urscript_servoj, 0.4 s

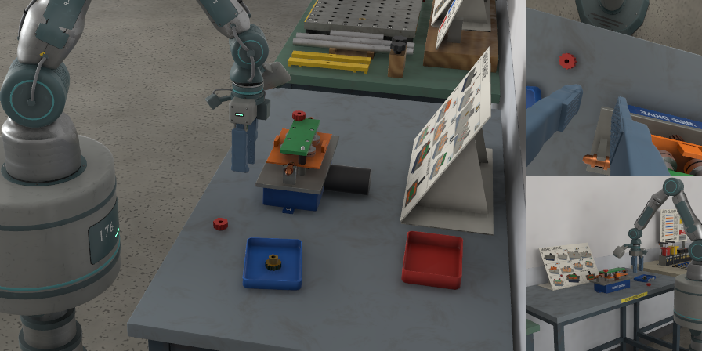R joints -21 20 126 -1 35 22, 425 147 117, 0 -1 -100, 0 100 -1, 41. Torso joints 208. Base. Camera 867 -1450 941, -22 86 -46, 97 25 2
servoj([-0.3619, 0.3489, 2.1908, -0.0125, 0.6066, 0.3760])
rq_move(140)
set_torso([0.208])
set_base([0.000, 0.000, 0.0000])

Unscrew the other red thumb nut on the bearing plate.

servoj([-0.4792, 0.3882, 1.9907, -0.0008, 0.7635, 1.3380])
